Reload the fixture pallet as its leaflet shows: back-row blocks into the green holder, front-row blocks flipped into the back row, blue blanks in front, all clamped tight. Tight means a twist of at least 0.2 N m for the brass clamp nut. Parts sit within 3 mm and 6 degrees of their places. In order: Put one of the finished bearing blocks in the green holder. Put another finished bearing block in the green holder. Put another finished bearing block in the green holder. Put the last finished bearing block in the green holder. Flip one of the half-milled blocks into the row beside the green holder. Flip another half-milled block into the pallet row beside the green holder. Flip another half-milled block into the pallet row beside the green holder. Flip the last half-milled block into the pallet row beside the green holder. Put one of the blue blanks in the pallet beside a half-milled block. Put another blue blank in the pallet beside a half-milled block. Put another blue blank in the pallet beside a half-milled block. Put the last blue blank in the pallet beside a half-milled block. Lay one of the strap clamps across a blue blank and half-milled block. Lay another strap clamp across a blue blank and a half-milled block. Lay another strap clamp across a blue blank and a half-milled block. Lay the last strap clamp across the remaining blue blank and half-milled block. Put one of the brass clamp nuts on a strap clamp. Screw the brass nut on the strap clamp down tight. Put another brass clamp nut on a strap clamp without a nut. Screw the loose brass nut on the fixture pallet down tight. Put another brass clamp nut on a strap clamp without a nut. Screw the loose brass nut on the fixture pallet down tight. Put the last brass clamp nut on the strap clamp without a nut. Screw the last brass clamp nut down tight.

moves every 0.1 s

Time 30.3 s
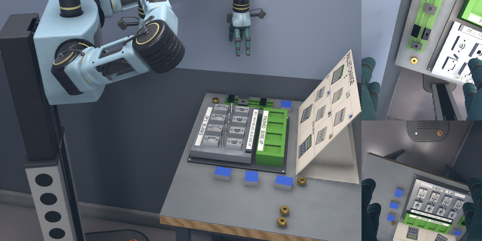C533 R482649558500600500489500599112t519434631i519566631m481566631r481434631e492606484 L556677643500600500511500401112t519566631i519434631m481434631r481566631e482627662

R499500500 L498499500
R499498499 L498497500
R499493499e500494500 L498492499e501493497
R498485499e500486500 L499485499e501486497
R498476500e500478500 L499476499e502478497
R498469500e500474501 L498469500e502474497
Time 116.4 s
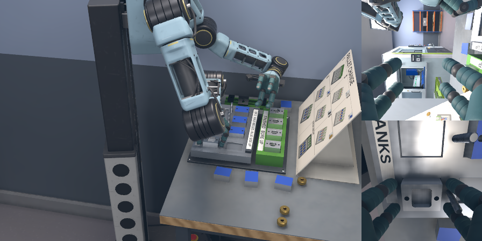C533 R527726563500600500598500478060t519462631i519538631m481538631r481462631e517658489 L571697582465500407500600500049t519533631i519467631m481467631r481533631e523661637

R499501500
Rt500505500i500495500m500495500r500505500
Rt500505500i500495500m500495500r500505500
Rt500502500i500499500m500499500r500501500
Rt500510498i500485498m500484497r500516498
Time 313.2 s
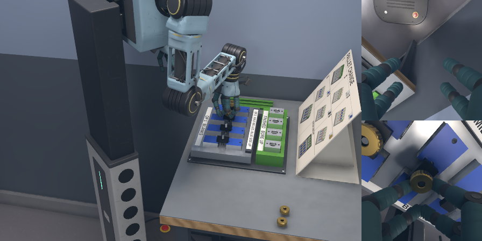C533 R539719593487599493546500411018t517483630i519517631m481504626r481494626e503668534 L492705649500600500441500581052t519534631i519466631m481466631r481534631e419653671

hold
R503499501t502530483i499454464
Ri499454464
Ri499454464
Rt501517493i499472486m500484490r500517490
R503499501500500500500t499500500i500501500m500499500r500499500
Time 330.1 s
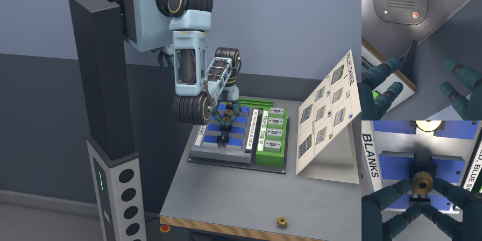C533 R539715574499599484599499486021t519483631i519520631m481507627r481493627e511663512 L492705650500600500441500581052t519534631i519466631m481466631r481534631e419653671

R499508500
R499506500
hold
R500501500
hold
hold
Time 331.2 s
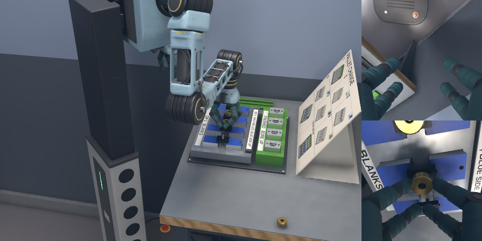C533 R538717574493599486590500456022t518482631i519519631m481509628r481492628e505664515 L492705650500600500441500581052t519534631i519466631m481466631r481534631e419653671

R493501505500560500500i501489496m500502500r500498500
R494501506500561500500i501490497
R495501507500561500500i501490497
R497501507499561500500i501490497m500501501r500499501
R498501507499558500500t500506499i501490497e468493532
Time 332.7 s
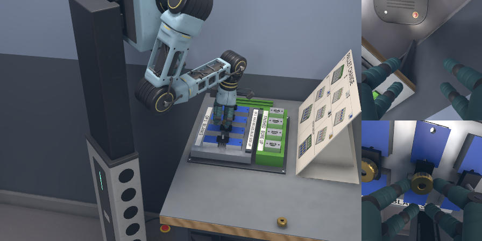C533 R535718578485599499508500400026t518480631i519521631m481512629r481488629e485663530 L492705650500600500441500581052t519534631i519466631m481466631r481534631e419653671

R502500491500441500500t500493500i500507500m500510501r500490501e536506466
R504500490500433500500t500495500m500510502r500490502e543505463
R505500490500430501500t500498500i500502500m500508502r500491502e546502463
R507500492500429501500i500499500m500505501
R508500493500429501500m500503500
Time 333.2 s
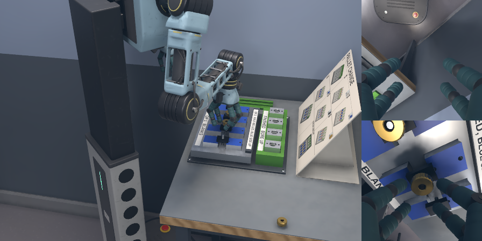C533 R538718575493599487585499448035t518474631i519526631m481523631r481477631e502665517 L492705650500600500441500581052t519534631i519466631m481466631r481534631e419653671

R508500495500429501500m500502500r500498500
R509500497500429501500
R509500499500430501500
R509500500500430501500
R509500502501430501500
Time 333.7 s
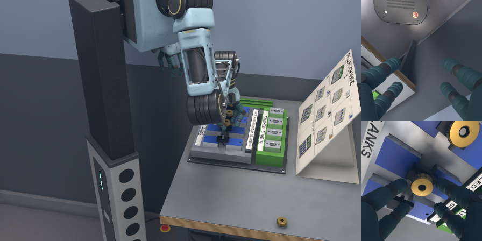C533 R542718575507599486590500544035t518475631i519525631m481524631r481475631e520661508 L492705650500600500441500581052t519534631i519466631m481466631r481534631e419653671

R508500504501429501500
R506500506500429501500
R505500507500429501500
R503500509500430501500
R501499509500430501500
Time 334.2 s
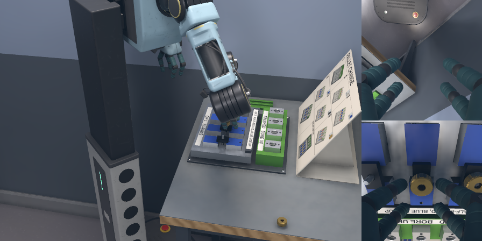C533 R544718578515599498510500599035t518475631i519525631m481524631r481475631e535654504 L492705650500600500441500581052t519534631i519466631m481466631r481534631e419653671

R499499509500430501500
R497499508500429501500
R495500508500429501500
R494500507500429501500
R492500506500429501500
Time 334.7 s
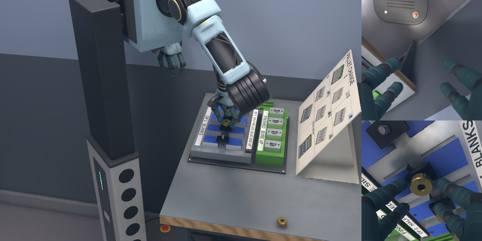C533 R543718582509599511422501562035t518475631i519525631m481524631r481475631e546647502 L492705649500600500441500581052t519534631i519466631m481466631r481534631e419653671

R491499504500429501500
R490499503500429500500
R490499500500430500500
R489500499500430500500
R491500498500441501500
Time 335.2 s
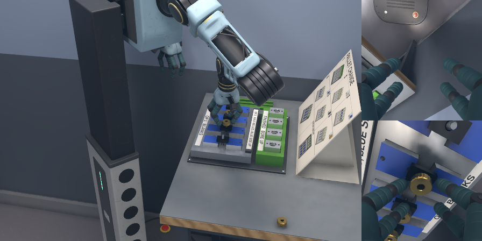C533 R538718582496599513405501468034t518475631i519525631m481524631r481475631e554641503 L492705649500600500441500581052t519534631i519466631m481466631r481534631e419653671

R495500498500462501500
hold
hold
hold
hold
R499499500500501499500t500506499i500495500m500496500r500505500
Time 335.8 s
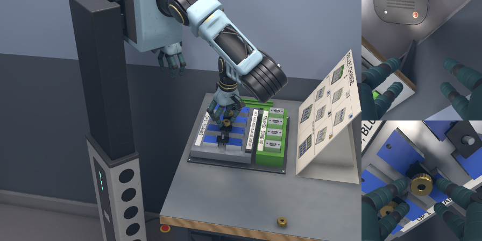C533 R538718582492599512416500446034t518475631i519525631m481524631r481475631e556639504 L492705650500600500441500581052t519534631i519466631m481466631r481534631e419653671

R499499500500502499500
R499499500500504500500t500506500i500495500m500496500
R499500500500508500500t500504500i500495500m500496500r500505500
R501500501500515500500t500499500i500498500m500496500
R502500501500525500500t500501500m500500501r500501500
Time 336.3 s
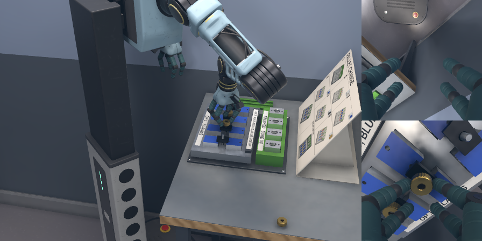C533 R538718582494599512411500454024t518480631i519520631m481519631r481482631e555640504 L492705650500600500441500581052t519534631i519466631m481466631r481534631e419653671

R505500501500541500500t500505499i500494498m500496499r500504499
R507500500500557500500t500507498i500491497m500494498r500506498
R508500499500567499500
R509499497500572499500t500507498i500491497m500495498r500505498
R508499495501573499500
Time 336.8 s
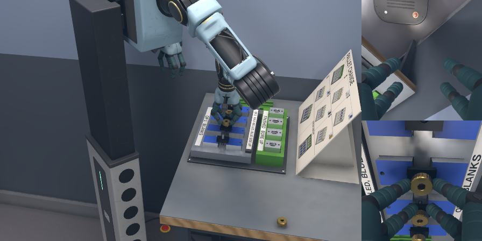C533 R541718583504599513404500528022t518481631i519519631m481513629r481488629e550643503 L492705650500600500441500581052t519534631i519466631m481466631r481534631e419653671

R507499493501574499500
R505499491500574499500
R503499491500575500500
R501500490500575500500
R500500489500574499500
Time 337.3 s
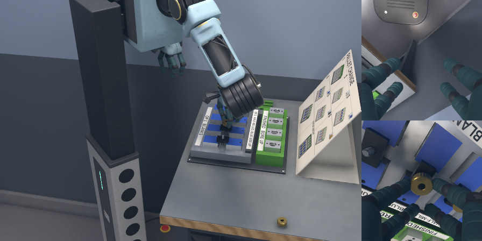C533 R544718579513599503476500597022t518481631i519519631m481511628r481489628e541650502 L492705649500600500441500581052t519534631i519466631m481466631r481534631e419653671

R497500489500574499500
R495499490500574499500
R493499491500574500500
R492500492500574500500
R490500494500574500500
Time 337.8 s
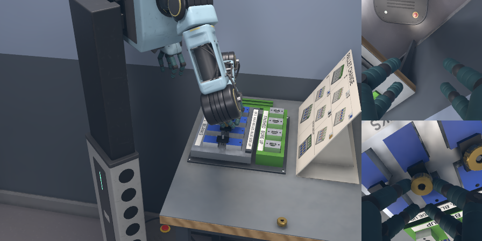C533 R543718575509599491572500569022t518481631i519519631m481511628r481489628e528658505 L492705649500600500441500581052t519534631i519466631m481466631r481534631e419653671

R489500496499575500500
R489499498499575500500e457514519
R489499500499574500500
R489500502500574500500
R490500504500574500500
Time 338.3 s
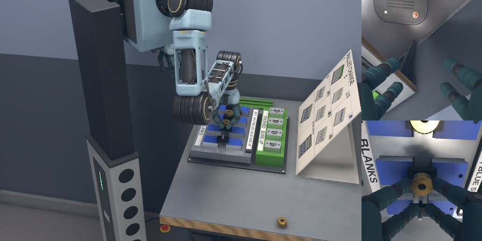C533 R539718574496599487596501472022t518481631i519520631m481511628r481489628e509663512 L492705650500600500441500581052t519534631i519466631m481466631r481534631e419653671

R491500506499574499500
R492500508499574500500e453502534
R494500509499574500500
R496499509500570500500
R498499506500550499500
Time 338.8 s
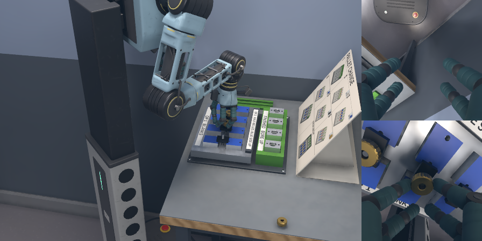C533 R536718577486599497524501403022t518482631i519520631m481511628r481489628e489664525 L492705650500600500441500581052t519534631i519466631m481466631r481534631e419653671

R498500503499528499500
hold
hold
hold
hold
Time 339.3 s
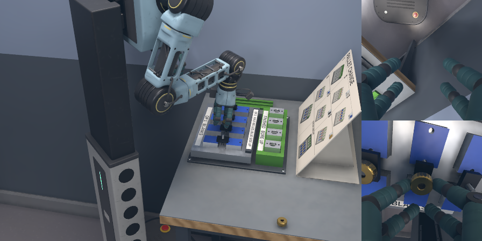C533 R535718578486599499499499400022t518481631i519519631m481511628r481489628e485663529 L492705650500600500441500581052t519534631i519466631m481466631r481534631e419653671

R499499498501491500500t500503499i500495499
R500499497501480500500t500501500i500501500
R501499494501462500500t500498500i500502500m500502500r500498500e524504476
R502500492500446500500t500496500i500504500m500505500r500495500e535505468
R504500491500435500500t500494500i500506500m500509501r500490501e543503464
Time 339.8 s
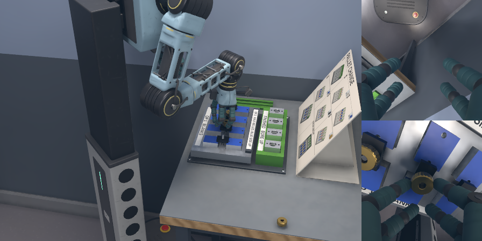C533 R536718577488599495533500406027t518479631i519522631m481513628r481488628e491664523 L492705650500600500441500581052t519534631i519466631m481466631r481534631e419653671

R506500491500430501500m500510502r500490502e547501465
R507500492500428501500t500498500i500501500m500508502r500491502
R508500493500428501500m500506502
R509500495500428501500i500499500r500496501
R510500497500428501500
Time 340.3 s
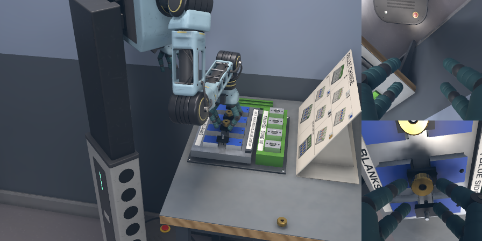C533 R539718574498599486597499477034t518475631i519525631m481524631r481477630e510663511 L492705650500600500441500581052t519534631i519466631m481466631r481534631e419653671

R510500499500428501500
R510499501500428500500m500501500
R509499503500428500500
R507500505500428501500
R506500506500428501500
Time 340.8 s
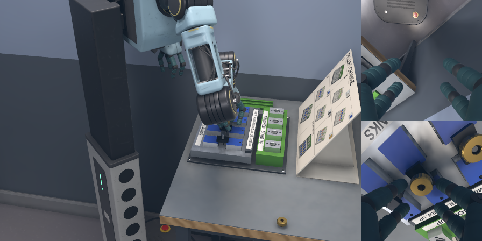C533 R543718575511599490570499572034t518475631i519525631m481525631r481475631e528658505 L492705650500600500441500581052t519534631i519466631m481466631r481534631e419653671

R504500507500429501500
R503500509500429500500
R500500509500429500500
R498500509500428500500
R496499509500428501500
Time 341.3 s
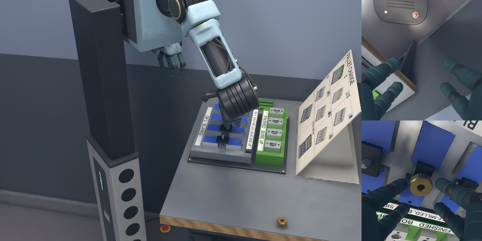C533 R544718579514599503476500597034t518475631i519525631m481525631r481475631e541650503 L492705650500600500441500581052t519534631i519466631m481466631r481534631e419653671

R495499508500428501500
R493499507500428500500
R492499505500428500500
R491500504500428500500
R490500502500428500500
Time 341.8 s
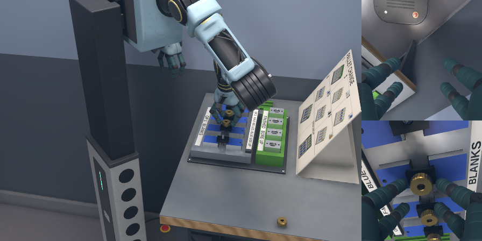C533 R542718582506599513408501539034t518475631i519525631m481525631r481475631e550643503 L492705649500600500441500581052t519534631i519466631m481466631r481534631e419653671

R489500500500428500500
R489499498500428500500
R491499496500432501500
R493499497500451501500
hold
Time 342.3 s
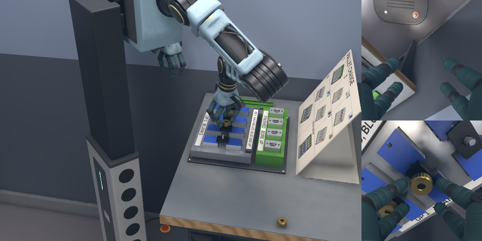C533 R537718582493599512417500444034t518475631i519525631m481525631r481475631e556639505 L492705650500600500441500581052t519534631i519466631m481466631r481534631e419653671

R498500499500489500500
hold
hold
hold
hold
R499499499500501500500t500505500i500495500m500495500r500504500
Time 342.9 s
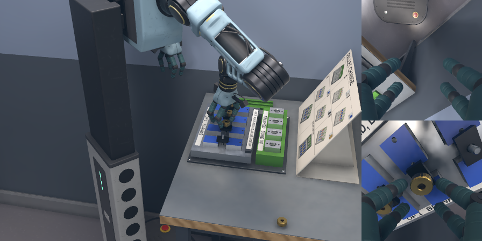C533 R537718582491599510427500432034t518475631i519525631m481525631r481475631e557639505 L492705650500600500441500581052t519534631i519466631m481466631r481534631e419653671

R499499500500502500500
R499499500500504500500t500506500i500495500m500495500r500504500
R500500500500508500500t500506500i500495500m500495500r500504500
R501500501500515500500t500501500i500495500m500495500r500504500
R502500501500525500500i500500499r500504500
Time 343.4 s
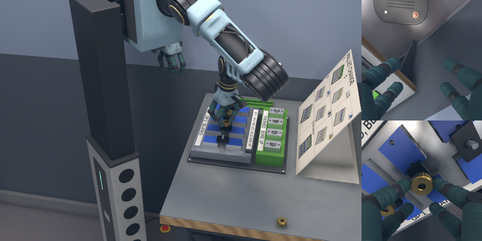C533 R537718582492599511419500441024t518480632i519520632m481517631r481482631e557639505 L492705650500600500441500581052t519534631i519466631m481466631r481534631e419653671

R504500501500542500500t500505498i500494498m500496499r500503499
R507499502500557499500t500508497i500491497m500494497r500506498
R508499500500567499500
R508499499500572499500
R508500497501574500500
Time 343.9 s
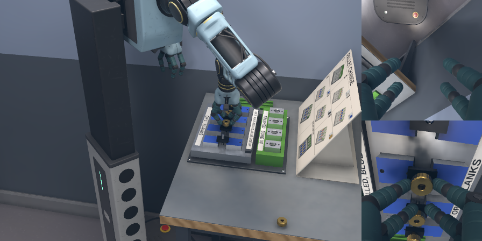C533 R541718583503599513402500520022t518481631i519520631m481511628r481487629e552642503 L492705650500600500441500581052t519534631i519466631m481466631r481534631e419653671

R508499495501575500500
R507499493500575500500
R505499492500574499500
R503499491500574499500
R501500490500575499500
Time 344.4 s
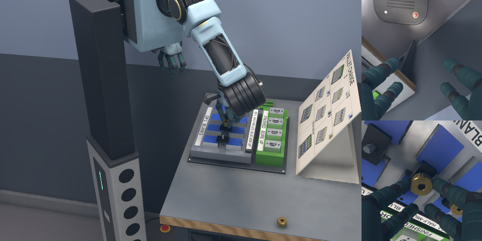C533 R544718580513599505469500595022t518481631i519519631m481511628r481488629e543648502 L492705649500600500441500581052t519534631i519466631m481466631r481534631e419653671

R499500489500575500500
R497499489500575500500
R495499490499574500500
R493499491499575500500
R491500493499575500500
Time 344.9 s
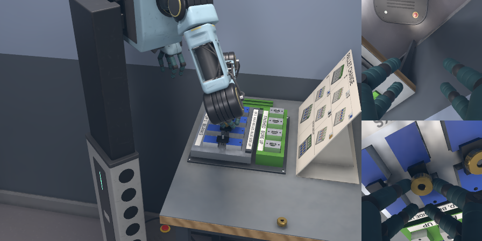C533 R543718575510599491567500574022t518481631i519519631m481511628r481488629e531656504 L492705649500600500441500581052t519534631i519466631m481466631r481534631e419653671

R490500494499575499500
R489499496499574499500
R489499498500574500500e457513517
R489500500500574500500
R489500502500574500500
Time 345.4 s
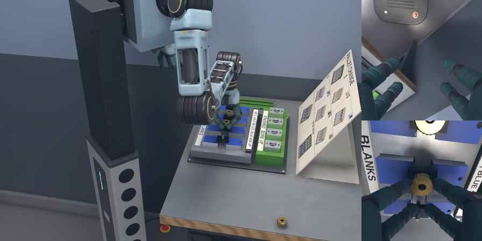C533 R539718574497599487598500478022t518481631i519520631m481511628r481488629e513662510 L492705650500600500441500581052t519534631i519466631m481466631r481534631e419653671

R490499504499574500500
R491499506499575500500
R493500508499575500500e452501534
R494500509500574500500e453498536
R496500509500574499500e455494539
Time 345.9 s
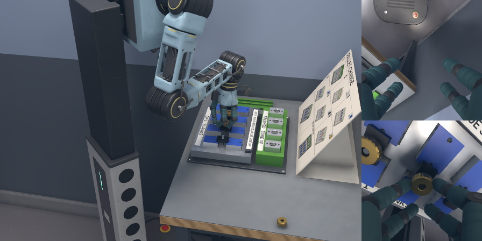C533 R536718577486599497529501404022t518482631i519520631m481511628r481488629e493664522 L492705650500600500441500581052t519534631i519466631m481466631r481534631e419653671

R498499509500570499500e458491539
R499499506499551500500
hold
hold
hold
